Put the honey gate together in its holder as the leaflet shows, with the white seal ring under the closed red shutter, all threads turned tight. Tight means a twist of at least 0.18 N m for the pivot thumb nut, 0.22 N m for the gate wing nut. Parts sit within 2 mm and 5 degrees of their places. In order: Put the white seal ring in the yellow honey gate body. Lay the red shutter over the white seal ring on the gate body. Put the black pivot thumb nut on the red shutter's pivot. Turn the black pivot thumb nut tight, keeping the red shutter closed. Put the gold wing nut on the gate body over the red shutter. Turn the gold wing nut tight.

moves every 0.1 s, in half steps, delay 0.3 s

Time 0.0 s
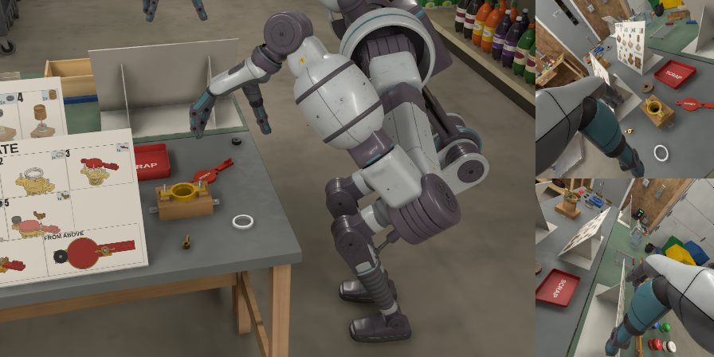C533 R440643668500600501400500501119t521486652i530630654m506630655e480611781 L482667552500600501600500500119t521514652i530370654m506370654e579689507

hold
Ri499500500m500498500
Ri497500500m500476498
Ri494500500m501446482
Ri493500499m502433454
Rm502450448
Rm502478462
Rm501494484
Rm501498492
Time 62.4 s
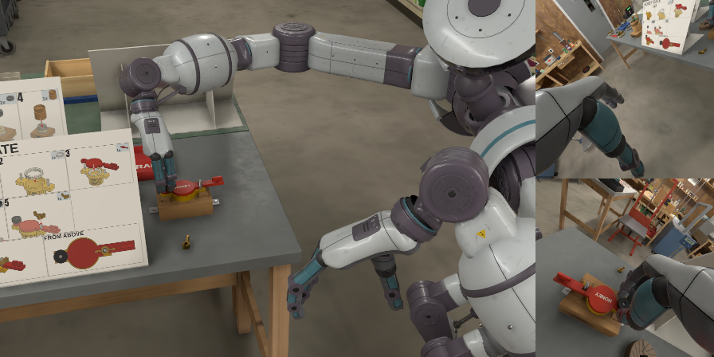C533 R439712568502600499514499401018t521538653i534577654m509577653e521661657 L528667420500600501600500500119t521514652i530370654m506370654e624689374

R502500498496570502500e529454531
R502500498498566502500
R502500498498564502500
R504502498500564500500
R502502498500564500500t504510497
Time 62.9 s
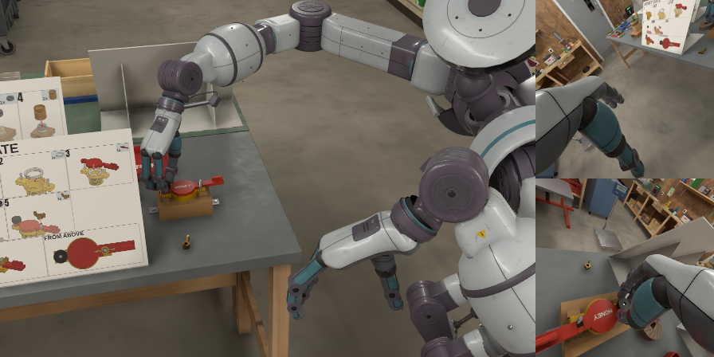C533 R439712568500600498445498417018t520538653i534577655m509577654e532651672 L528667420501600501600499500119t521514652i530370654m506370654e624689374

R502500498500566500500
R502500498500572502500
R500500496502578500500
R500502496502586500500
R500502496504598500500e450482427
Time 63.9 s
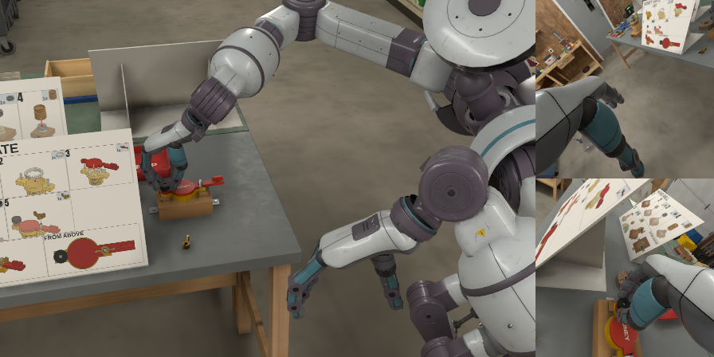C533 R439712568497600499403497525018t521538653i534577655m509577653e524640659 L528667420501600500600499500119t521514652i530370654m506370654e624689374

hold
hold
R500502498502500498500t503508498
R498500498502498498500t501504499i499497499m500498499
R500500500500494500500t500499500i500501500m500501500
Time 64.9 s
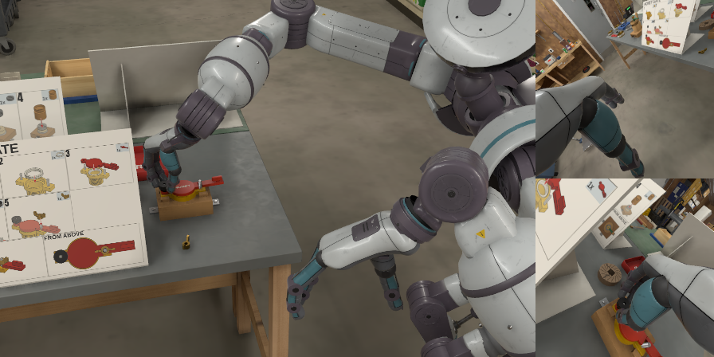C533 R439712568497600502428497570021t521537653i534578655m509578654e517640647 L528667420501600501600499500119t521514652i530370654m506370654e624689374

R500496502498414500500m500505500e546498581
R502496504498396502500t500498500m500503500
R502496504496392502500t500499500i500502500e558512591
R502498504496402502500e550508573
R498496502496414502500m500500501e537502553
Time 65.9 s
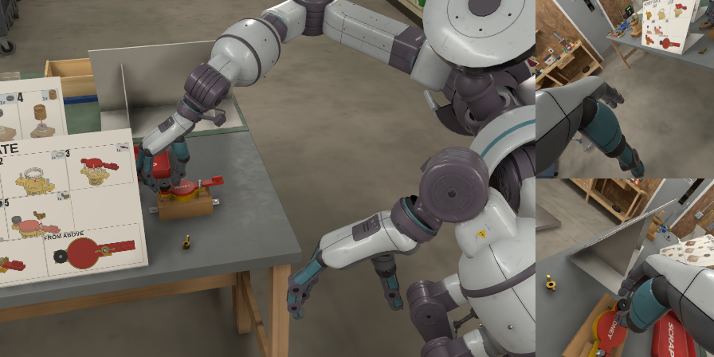C533 R439711568497600500409497460031t521533653i534584655m509584654e532641671 L528667420500600501600500500119t521514652i530370654m506370654e624689374

R498500502498432500500
R498502502498430498500
R496502502498424498500
R498502498500418498500
R498502498500412498500e448530427
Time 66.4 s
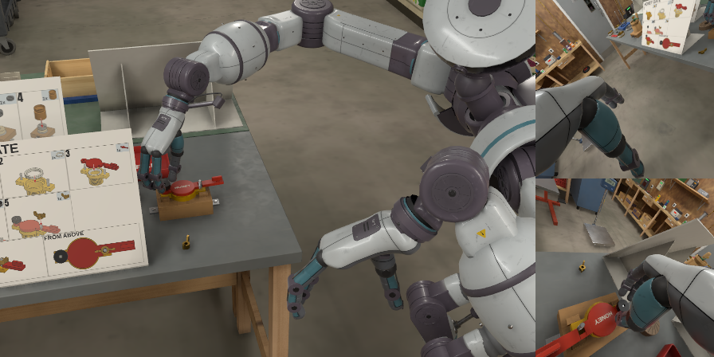C533 R439711568498600498447497416032t521532654i534584655m509584655e532652673 L528667420500600501600500500119t521514652i530370654m506370654e624689374

R498500498502402498500
R498500498502394500500e431508384
R500502496502390498500
R500504496502390498500t500504500i500496500m500496500e439490361
R500506496504390498500t500507500i500494500m500494500
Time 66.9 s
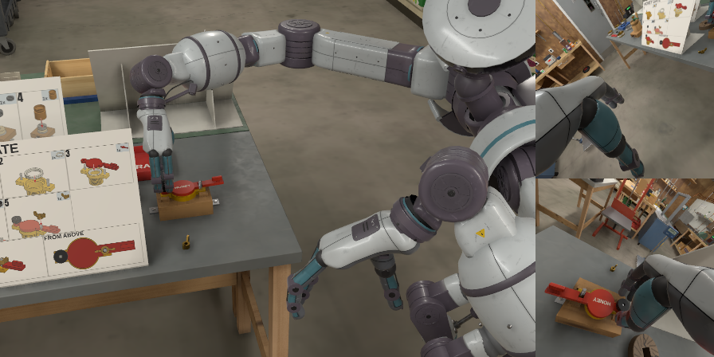C533 R439711569500600497516497401032t521532654i534584655m509584655e522662659 L528667420501600500600499500119t521514652i530370654m506370654e624689374

R500502498504406500500i500494500
R502500498504444498500t500506500i500494500m500494500
R502500500t500503499i500499499m500499499
Rt500506498i499498499m500498499
Rt500510497i499497499m500497498
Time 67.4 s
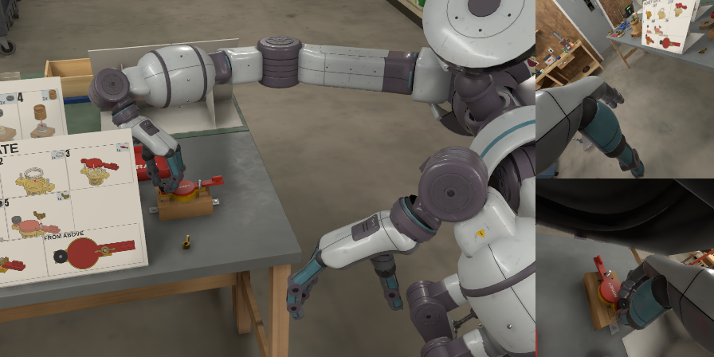C533 R439711568502600497588496453022t521536654i534579655m509579655e509661628 L528667420501600500600499500119t521514652i530370654m506370654e624689374

Rt500511497i499495499m499495498
hold
R500500500502522500500i499495498m500495498e509496524
R500500500502564500500
R500500502500598500500i499495499e539510617
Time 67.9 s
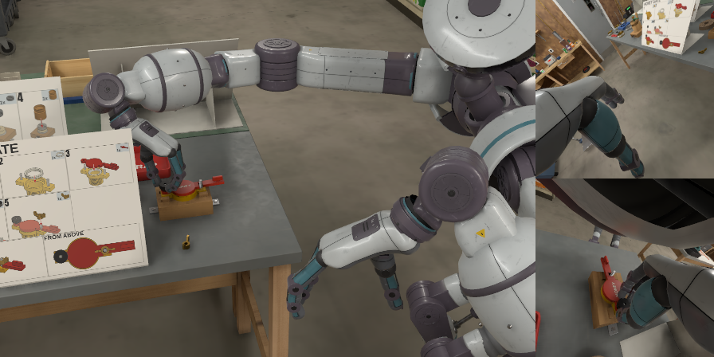C533 R439711568504600499592496460019t522538653i534577655m509578654e508661625 L528667420501600501600499500119t521514652i530370654m506370654e624689374

R502500504498612500500
R502498502496616500500e563504643
R502498500496616500500
R502498502494608502500e569486618
R502498502494596502500
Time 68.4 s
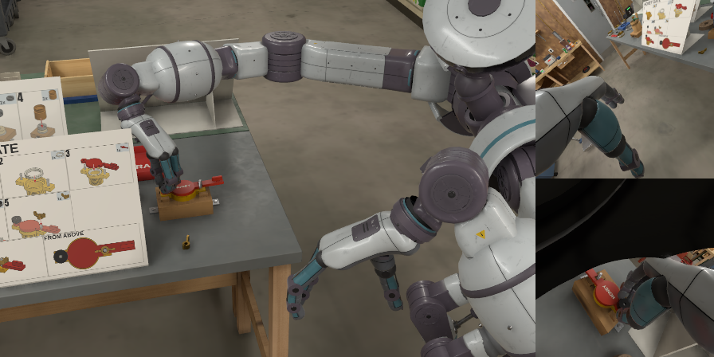C533 R439712568503600500564498424018t521538653i534576654m509577654e514662643 L528667420500600501600500500119t521514652i530370654m506370654e624689374

R502498500494588502500
R502498498496580502500e541460553
R502498498498572502500
R502498500498568502500t502511497
R502500500498566502500
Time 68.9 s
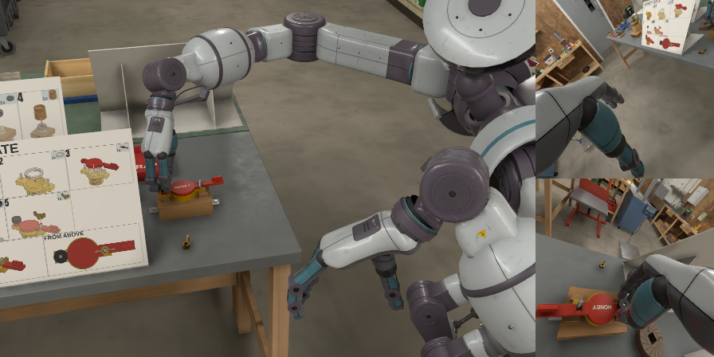C533 R439712568501600498472498404018t521538653i534576655m509577654e528658668 L528667420500600501600500500119t521514652i530370654m506370654e624689374

R502500500498566502500
R500500498500566500500
R500500498500568500500
R500500498502574500500
R500500498502580500500
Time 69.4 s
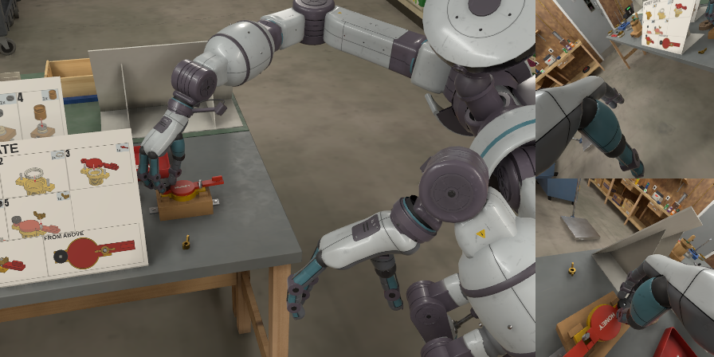C533 R439712568498600497422497437018t521538653i534576655m509578654e533647674 L528667420501600501600499500119t521514652i530370654m506370654e624689374

R500500498502588500500e463486449
R500502498502598500500
R498502498504608500500e442484409
R498502498504614498500e435484389
R498502498506600498500
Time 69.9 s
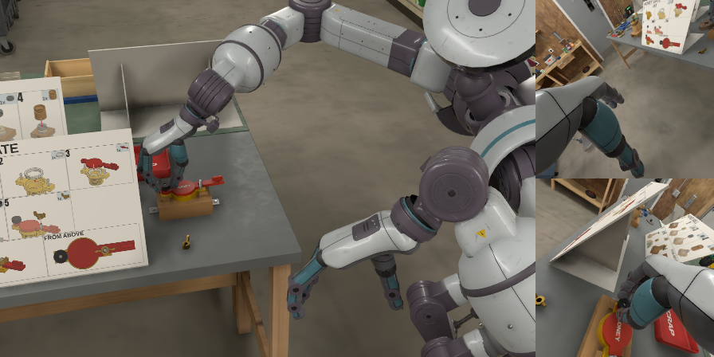C533 R439712568497600498400497498018t521539653i534576655m509578654e529644668 L528667420501600500600499500119t521514652i530370654m506370654e624689374

R500502498506558498500
hold
hold
hold
hold
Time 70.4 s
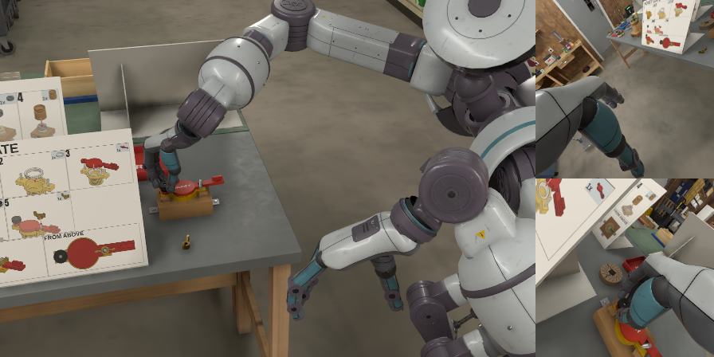C533 R439712568497600501429497571018t521539653i534576655m509578654e517642648 L528667420501600501600499500119t521514652i530370654m506370654e624689374

R500500500500502500500
R500500500500500500500t502506499i500497499m500497499
R498500500500496500500t500501500i500499500m500499500
R498500500500494500500t500499500i500501500m500501500
R500500500500494500500
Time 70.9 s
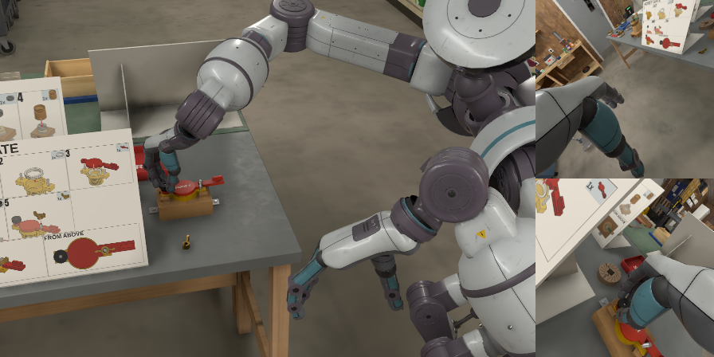C533 R439712568497600502430497572018t521539653i534576655m509578654e517642647 L528667420501600501600499500119t521514652i530370654m506370654e624689374

R500498500500490500500t500500499i500501500m500502500
R500496500500484500500t500499500i500502500
R500496502500466500500t500496500i500505500m500505500e519496536
R500496502498434500500t500494500i500506500m500505500e536494563
R502496502498406500500t500496500
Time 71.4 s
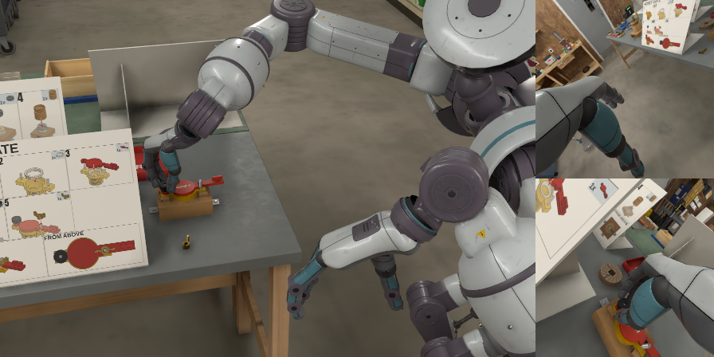C533 R439711568497600502427497568021t521537653i534578655m509579654e517642648 L528667420501600501600499500119t521514652i530370654m506370654e624689374

R502498504498392502500m500501500e558514595
R502500504498394502500e556516585
R500498502496406502500e548502565
R498498502496416500500
R498498502496424500500e525512533
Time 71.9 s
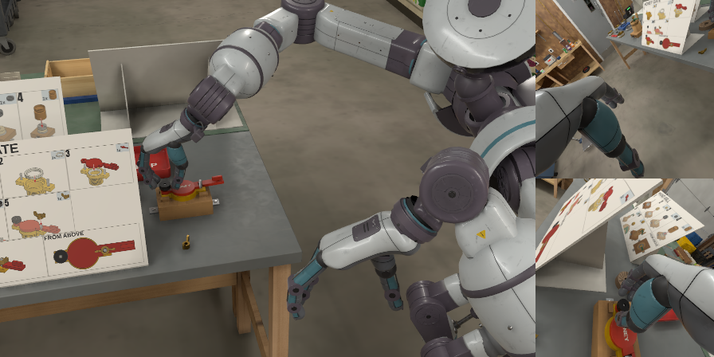C533 R439711568497600501403497524032t521532653i534584655m509585654e526642663 L528667420500600501600500500119t521514652i530370654m506370654e624689374

R498500502496430500500
R498500502496434500500e506524512
R498498502496434500500
R496498502496434500500e490558496
R498502502498432500500
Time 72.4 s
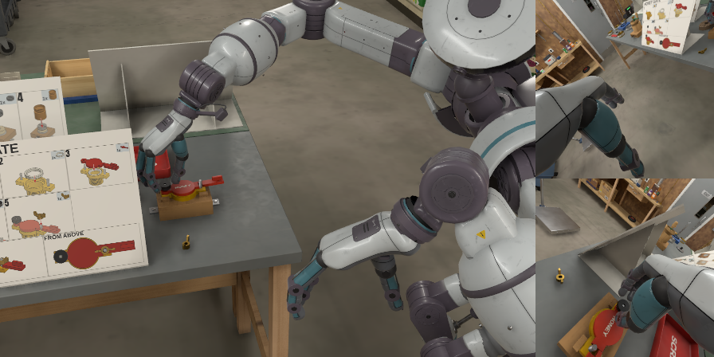C533 R439711568498600499416498445032t521531653i534584655m509584654e533644673 L528667420501600501600499500119t521514652i530370654m506370654e624689374

R498504502500430498500
R498500500500424498500
R498502498500416498500
R498500498500406498500e446534417
R498502498500396498500
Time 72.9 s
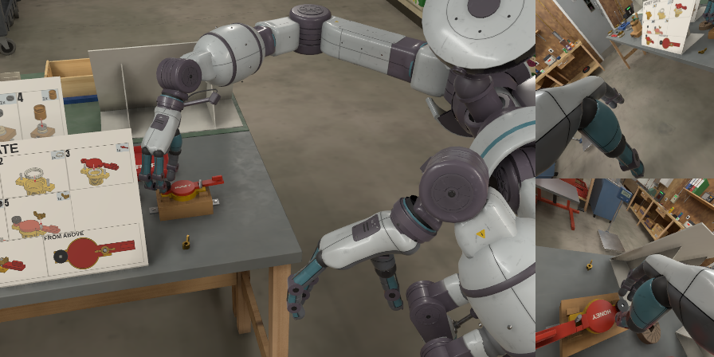C533 R439711568498600497460497408032t521532653i534584655m509584654e530656671 L528667420500600501600500500119t521514652i530370654m506370654e624689374

R498502496500392498500e433502378
R500506496502390498500t500501500i500499500
R500502496504390500500t500505500i500495500m500497500
R500506496504390500500t500506500i500494500m500493500e451482361
R500504496504416500500i500494500m500491500
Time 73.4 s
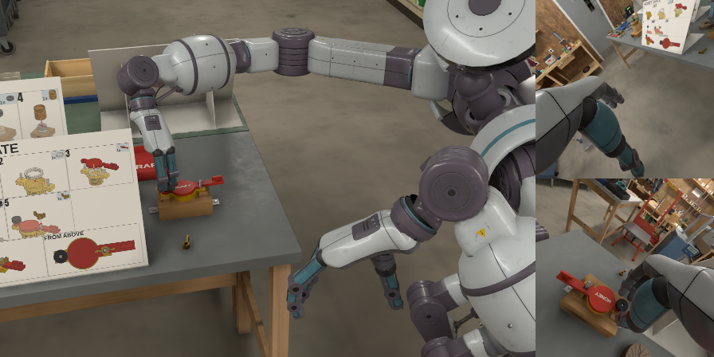C533 R439711568501600496540496408032t521532653i534584655m509584654e517664651 L528667420501600500600499500119t521514652i530370654m506370654e625689374

R500500498504456498500t500504500i500494500m500496500
Rt500499500i500498499
Rt500504499i499497499
Rt501508498i499496499m499498499
R500500498502504500500t501507498i499498499
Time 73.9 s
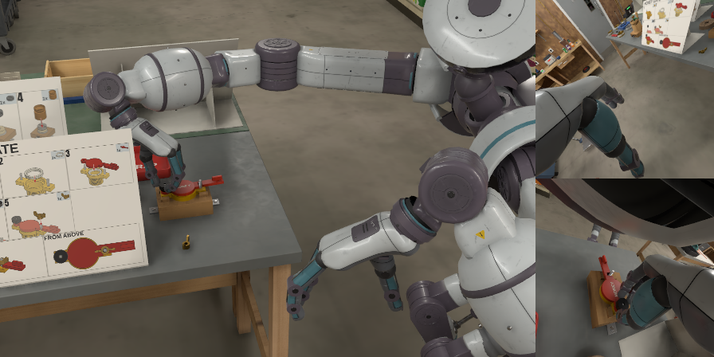C533 R439711568503600497591496459021t521536653i534579655m509577654e508661625 L528667420501600500600499500119t521514652i530370654m506370654e624689374

R500500500502536500500i499497499
R502500502502576500500e528514589
R502500504500604500500t501507498i499496499m500498499e547516629
R502498504498614500500t502508498i499495499e557510641
R502498502496616500500t502509498m500498499
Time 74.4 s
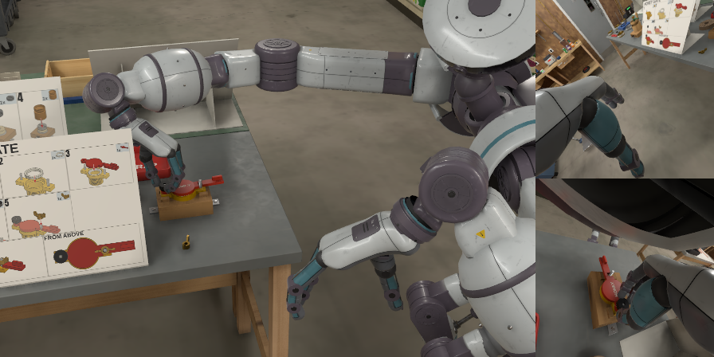C533 R439711568503600499589497454019t521537653i534578655m508576654e508661626 L528667420501600501600499500119t521514652i530370654m506370654e624689374

R502498502496614500500e569496630
R502498500494606502500t502509498i499494498m500497499
R504498500494596502500e562474593
R504498500494588502500
R504498498496578502500
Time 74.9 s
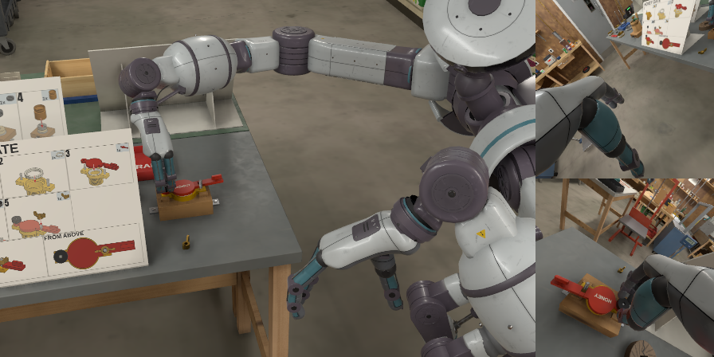C533 R439712568502600500515499401018t520538653i533577655m508576653e521663657 L528667420500600501600500500119t521514652i530370654m506370654e625689374

R502500498498572502500e529454533
R502500498498568502500
R502500498498568502500
R502500498498568502500e506482506
R502500496500566500500t504510498
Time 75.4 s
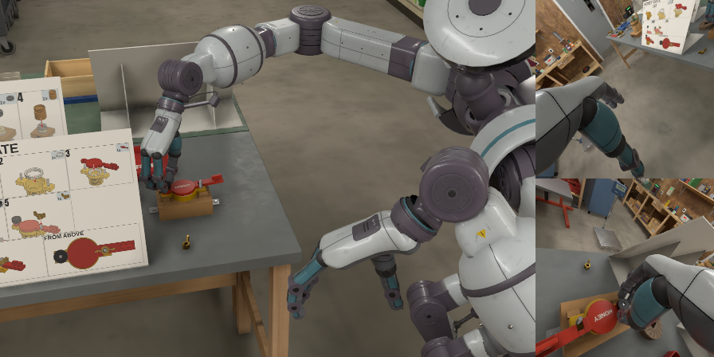C533 R439712568500600498444498417018t520538653i533577654m509576653e532654672 L528667420501600501600499500119t521514652i530370654m506370654e625689374

R502500496500570500500
R502500496502576500500
R502502496502584500500e469484459
R500502496502594500500
R500502496502604500500e446480419
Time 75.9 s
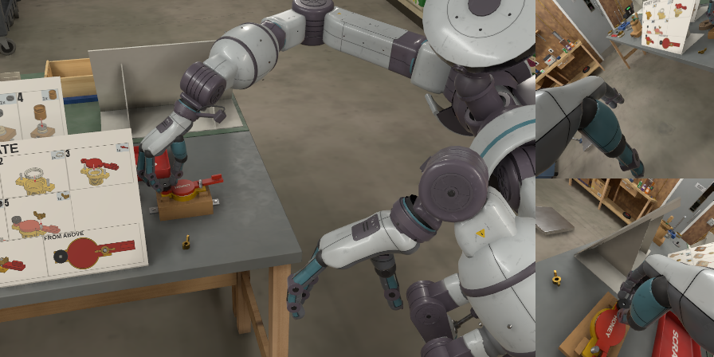C533 R439712568498600498408498462018t520538653i533577654m509576653e532648673 L528667420501600500600499500119t521514652i530370654m506370654e624689374

R498502496504612500500
R498502496504612498500e437492391
R500502496504580498500
hold
R500500500504508500500
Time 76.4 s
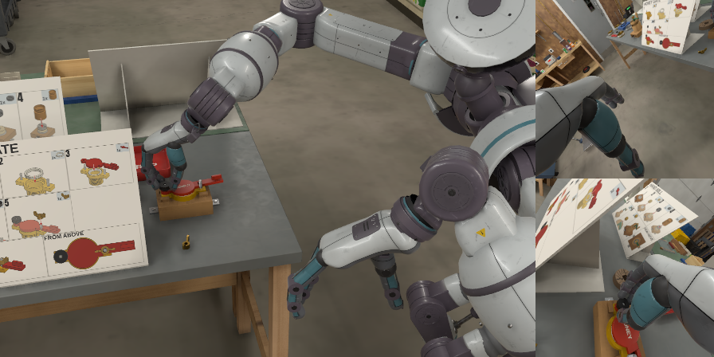C533 R439712568497600499410498543018t520538653i533577654m509576653e522645658 L528667420501600500600499500119t521514652i530370654m506370654e624689374

hold
hold
R498502498502498500500t502505499i500496499m500498499
R498500498500494500500t500501500i500499500m500499500
R500500500500492500500t500499500i500501500m500501500
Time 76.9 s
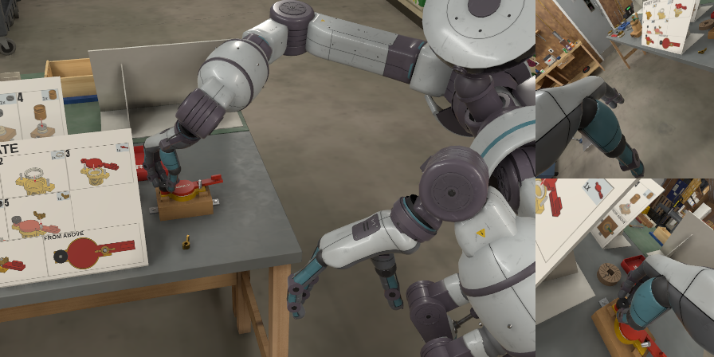C533 R439712568497600501430497571018t521539653i534578655m509576653e517645648 L528667420501600500600499500119t521514652i530370654m506370654e624689374

R500500500500492500500
R500498500500486500500t500499500i500501500m500502500
R498496500500474500500t500499500i500501500
R500496500498444500500t500496500i500504500m500505500e531492555
R502496500498412500500t501495500i500505500m500506500
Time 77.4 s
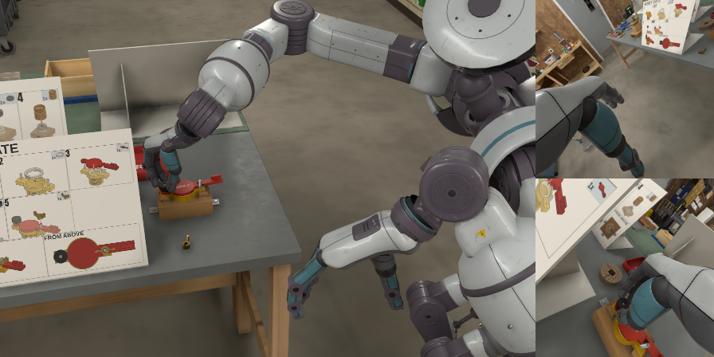C533 R439712568497600502427497568020t520537653i534579655m509577654e517645649 L528667420500600501600500500119t521514652i530370654m506370654e624689374

R502496504498394502500m500507500e560506597
R502500504498394502500t501498500m500503501
R500498502496404502500e550504569
R500500502496414500500e539500551
R498496502496422500500
